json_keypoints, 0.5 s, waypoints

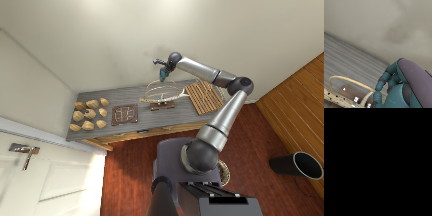R 591 162 263, -28 23 -93, 96 17 -24, 0, tips 17 37 106, 19 52 107, 7 45 62, -10 43 56, -22 41 51. Base. Head 0 60. Camera 10 153 865, 50 0 -87, 0 -100 0
{"arm": {"points": [624.1, 134.6, 374.9, 581.3, 160.7, 265.4, 600.4, 164.0, 260.6], "thumb": [17.4, 36.5, 106.5], "index": [19.1, 51.7, 107.5], "middle": [6.6, 45.2, 62.3], "ring": [-10.0, 42.9, 55.7], "little": [-21.8, 41.4, 50.7]}, "base": [0.0, 0.0, 0.000], "head": [0.001, 1.048]}

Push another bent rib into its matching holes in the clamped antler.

{"arm": {"points": [623.3, 135.0, 373.6, 580.4, 161.1, 264.1, 599.5, 164.4, 259.3], "thumb": [18.3, 42.3, 103.2], "index": [20.5, 47.3, 105.1], "middle": [6.6, 44.5, 62.8], "ring": [-10.1, 43.1, 55.5], "little": [-21.2, 40.9, 51.5]}, "base": [-0.1, 0.0, 0.000]}
